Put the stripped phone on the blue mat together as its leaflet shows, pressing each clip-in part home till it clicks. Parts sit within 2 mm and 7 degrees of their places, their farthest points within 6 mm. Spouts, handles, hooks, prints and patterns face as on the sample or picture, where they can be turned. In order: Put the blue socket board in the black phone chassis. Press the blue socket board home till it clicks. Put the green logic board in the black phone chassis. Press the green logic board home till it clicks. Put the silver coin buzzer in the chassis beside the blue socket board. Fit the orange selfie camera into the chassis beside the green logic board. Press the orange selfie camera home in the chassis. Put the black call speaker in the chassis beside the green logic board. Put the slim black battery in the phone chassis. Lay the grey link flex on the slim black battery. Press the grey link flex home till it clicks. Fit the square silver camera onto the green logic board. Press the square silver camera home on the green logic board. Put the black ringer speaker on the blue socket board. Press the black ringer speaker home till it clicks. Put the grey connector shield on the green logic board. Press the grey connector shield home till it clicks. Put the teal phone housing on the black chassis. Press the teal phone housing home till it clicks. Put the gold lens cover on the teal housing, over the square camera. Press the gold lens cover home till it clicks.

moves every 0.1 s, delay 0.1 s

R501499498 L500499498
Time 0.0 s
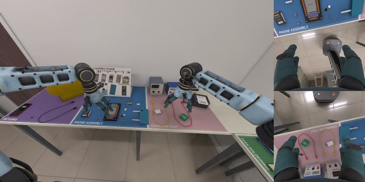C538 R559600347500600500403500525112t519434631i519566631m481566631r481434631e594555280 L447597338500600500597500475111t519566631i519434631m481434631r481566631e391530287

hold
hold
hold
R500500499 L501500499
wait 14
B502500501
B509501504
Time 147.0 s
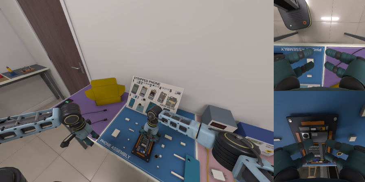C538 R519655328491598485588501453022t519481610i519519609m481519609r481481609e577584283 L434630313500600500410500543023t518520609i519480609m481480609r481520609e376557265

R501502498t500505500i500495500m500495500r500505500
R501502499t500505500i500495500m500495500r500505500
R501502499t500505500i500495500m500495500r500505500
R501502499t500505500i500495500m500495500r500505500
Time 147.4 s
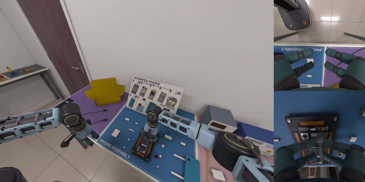C538 R520656328491598485588501453010t519488610i519513609m481513609r481487609e577584282 L434630313500600500410500543023t518520609i519480609m481480609r481520609e376557265

R500502499t500505500i500495500m500495500r500505500
R500504499t500505500i500495500m500495500r500505500
R500507499t500505500i500495500m500495500r500505500
R501511499t500501499i500499499m500499499r500501499
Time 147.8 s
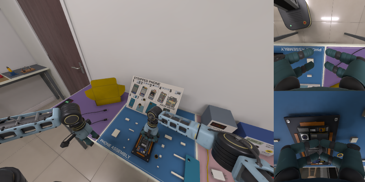C538 R519657328491598485589501453000t519494609i519508609m481507609r481493609e576585282 L434630313500600500410500543023t518520609i519480609m481480609r481520609e376557265

R501514498t500502499i500497498m500497498r500503498
R502520498t500504497i500493496m500493495r500507495
R502523498t500506497i500490495m500490493r500510493
R503523498i500491496
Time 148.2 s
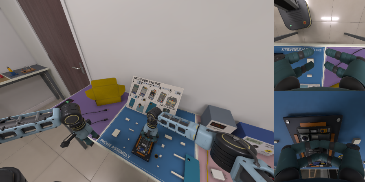C537 R519659329492599487589501454000t519496605i519506605m481506608r481495608e576586284 L434630314500600500410500543023t518520609i519480609m481480609r481520609e377557267

R504520498i500492498r500508494
R504512498i500493500
R502501502499500500500
Rt500504502
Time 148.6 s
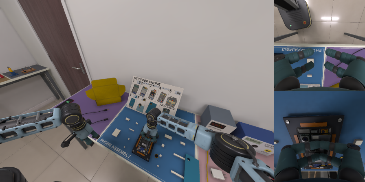C537 R519659329493599488589501454000t519496604i519506603m481505608r481495608e576585284 L434630314500600500410500543023t518520609i519480609m481480609r481520609e377557267

R502502502499500501500
Ri500492498
hold
R502504500t500504499
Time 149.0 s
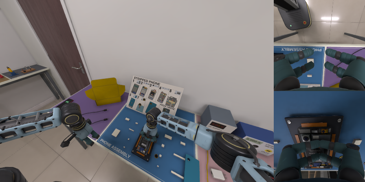C538 R519659329492599489589502454000t519496606i519506606m481505608r481495608e576585284 L434630314500600500410500543023t518520609i519480609m481480609r481520609e377557267

R502503500t500503499m500492494r500507494
R502502500i500493497m500493494
R501502499t500502498i500494496r500506494
R501501499 L501500500
R501500498t500501498i500495496m500494494
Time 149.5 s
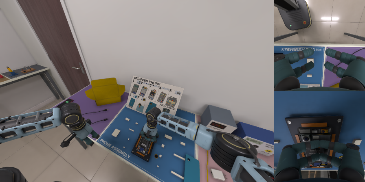C538 R519659329492599488589502454000t519496606i519506606m481505608r481494608e576585283 L434630314500600500410500543023t518520609i519480609m481480609r481520609e377557266

R501499498m500495494r500505495
R501497497t500502499r500506495
R502493496497500501500t500503499i500494497m500494495
R503487495496500501500t500504499
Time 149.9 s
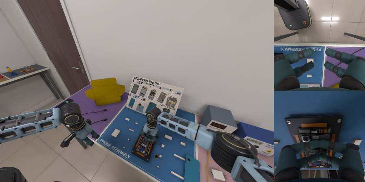C538 R519658328492599487589501454000t519495606i519506606m481506607r481495607e576585282 L434630313500600500410500543023t518520609i519480609m481480609r481520609e376557265

R503482496m500493495r500507495
R503479498i500493496
R502478499t500505497
R501480499
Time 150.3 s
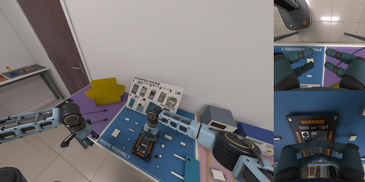C538 R519653327491598484589501454000t519495607i519506607m481506607r481495607e578582283 L434630313500600500410500543023t518520609i519480609m481480609r481520609e376557265

Rt500505497m500492495
Rt500502499i500496497m500495498r500504498
R501497499t500499501i500501500m500500501r500500501
Rr500499500
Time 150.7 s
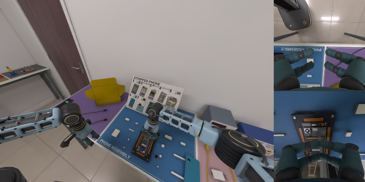C538 R519649327491598484589501454000t519495608i519506608m481506608r481494607e578581283 L434630313500600500410500543023t518520609i519480609m481480609r481520609e376557265

Rm500500499
hold
Rt500500501i500499501m500500501r500500501
Rt500492510i500507511m500508511r500492511
Rt500472522i500528523m500528523r500472523
Rt500451521i500549522m500549522r500451522
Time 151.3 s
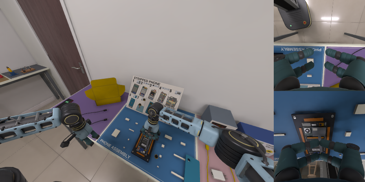C538 R519649327491598484589500454006t518489615i519511614m481511615r481489614e578581283 L434630313500600500410500543023t518520609i519480609m481480609r481520609e376557265

Rt500449511i500547513m500547513r500453513
Rt500467501
Ri500516498m500517498r500485499
Ri500509498m500510498r500491498
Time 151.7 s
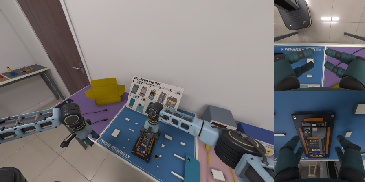C538 R519649327491598484589500454108t518435632i519559633m481559633r481441633e578581283 L434630313500600500410500543023t518520609i519480609m481480609r481520609e376557265

Rm500506498
R501497498t500508500i500494499m500494499r500506499
R502492498t500512499i500489499m500489499r500511499
R506485494t500510499i500489499m500489499r500511499
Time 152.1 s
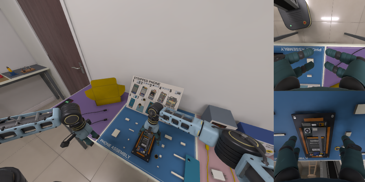C538 R519649327491598484589500454107t518439632i519561632m481561632r481439632e579581283 L434630313500600500410500543023t518520609i519480609m481480609r481520609e376557265

R517480485501500499500t500507500i500494500m500494500r500506500
R531480474503500498500t500504501i500493501m500493501r500507501
R547485462504500498500t500502500i500499500m500499500r500501500
R559491452505499497500t500505500i500492501m500491501r500508501
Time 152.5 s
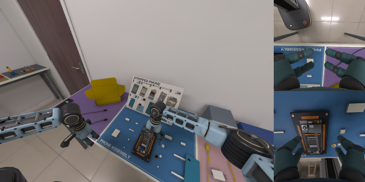C538 R525643323492599486589500454087t518448632i519551632m481552632r481449632e589578279 L434630313501600500410500543023t518520609i519480609m481480609r481520609e377557265

R567496446505499497500t500500499i500501500m500501500r500499500
R570498442505499497500t500504500i500492500m500492500r500508500
R571499441504499497500t500499500i500501499m500502499r500498499
R570500441504499496500
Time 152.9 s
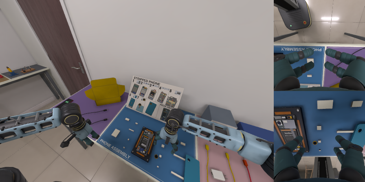C538 R544642308495600493589501454080t518451631i519547632m481547632r481453632e610576263 L434630313500600500410500543023t518520609i519480609m481480609r481520609e376557265

R569501442504499496500
R563505446504499496500
R551514455504500497500
R537522467i500501500
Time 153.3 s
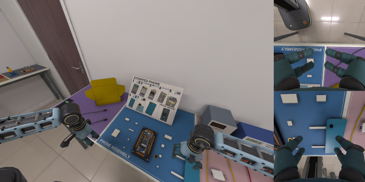C538 R565643292498600498589501455083t518450631i519549631m481550631r481450631e623571241 L434630313500600500410500543023t518520609i519480609m481480609r481520609e376557266

R522524480
R511520490
hold
R502506498
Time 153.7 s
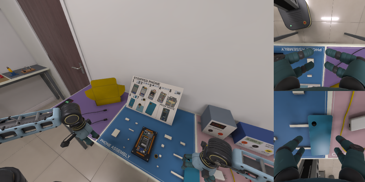C538 R572649286500600500589500455084t518450631i519550631m481550631r481450631e624571234 L434630314500600500410500543023t518520609i519480609m481480609r481520609e376557266

hold
hold
hold
hold
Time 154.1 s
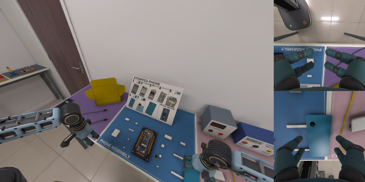C538 R573650285500600500589500455084t518450631i519550631m481550631r481450631e624571234 L434630314500600500410500543023t518520609i519480609m481480609r481520609e376557266

hold
hold
R499500499
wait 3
R499507498500499500500
R499514497501499500500
R499520497
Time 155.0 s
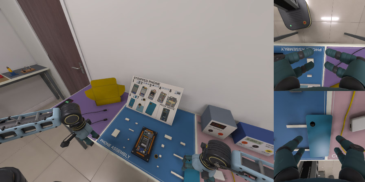C538 R572651285500600500589500455084t518450631i519550631m481550631r481450631e624572235 L434630313500600500410500543023t518520609i519480609m481480609r481520609e376557266

R500521498
R500518498
R500513498
R500508499
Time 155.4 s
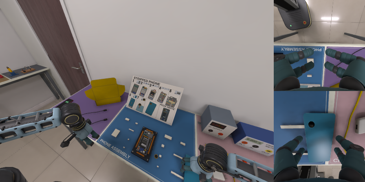C538 R572658285500600500590500456084t518450631i519550631m481550631r481450631e623574235 L434630313500600500410500543023t518520609i519480609m481480609r481520609e376557266

hold
hold
hold
hold
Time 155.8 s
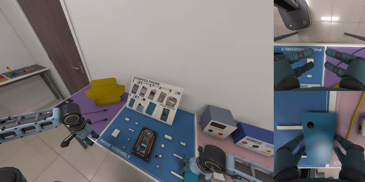C538 R572659285500600500590500456084t518450631i519550631m481550631r481450631e623575236 L434630313500600500410500543023t518520609i519480609m481480609r481520609e376557266

Rt500504500i500495500m500495500r500505500
hold
Rt500504500i500495500m500495500r500505500
Rt500504500i500495500m500495500r500505500
Rt500504500i500495500m500495500r500505500
Rt500504500i500495500m500495500r500505500
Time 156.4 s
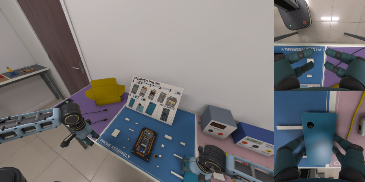C538 R572659285500600500590500456074t518455631i519545631m481544631r481456631e623575236 L434630314500600500410500543023t518520609i519480609m481480609r481520609e376557266

Rt500499500i500499500m500499500r500501500
Rt500503500i500494500m500494500r500506500
Rt500504500i500492500m500492500r500508500
hold
R500498499
R499493499
R494482503
R486468509e499492512
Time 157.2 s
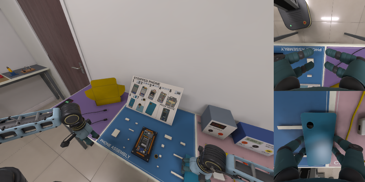C538 R572657285500600500590500456071t518456631i519543631m481543631r481456631e623574236 L434630313500600500410500543023t518520609i519480609m481480609r481520609e376557266

R472459518
R457456529
R444464537
R436476542
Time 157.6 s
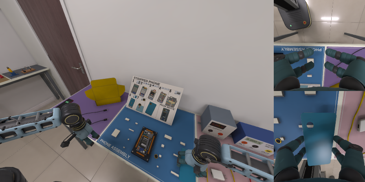C538 R561645293500600501590500456071t518456631i519543631m481543631r481456631e620574247 L434630314500600500410500543023t518520609i519480609m481480609r481520609e376557266

R432487544
R430494544
R429498544
R429499545e436507556
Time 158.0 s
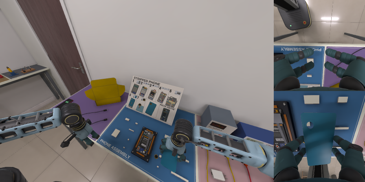C538 R543643304500600500590499456071t518456631i519543631m481543631r481456631e610577262 L434630313500600500410500543023t518520609i519480609m481480609r481520609e376557266

R431501544
R435503541
R446510534
R461520525
